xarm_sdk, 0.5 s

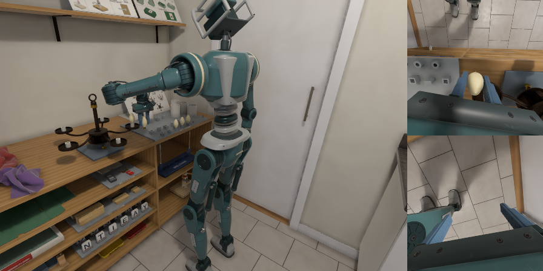R 83 -329 482, 0 0 -100, 0 -100 0, 110. L 440 184 945, 0 -1 -100, 12 99 -1, 33. Base. Camera -626 871 1421, 60 -69 -41, -74 -67 5
right.set_servo_cartesian([82.9, -329.0, 482.0, 179.9, -0.2, 0.2])
right.set_gripper_position(850)
left.set_servo_cartesian([439.7, 184.1, 944.6, -179.5, -0.2, 173.3])
left.set_gripper_position(256)
base.move(0.0, 0.0, 0.0)

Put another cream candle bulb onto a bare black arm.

right.set_servo_cartesian([82.7, -329.3, 482.0, 179.8, -0.2, 0.2])
left.set_servo_cartesian([417.7, 319.3, 969.1, -180.0, -0.8, 228.9])
left.set_gripper_position(193)
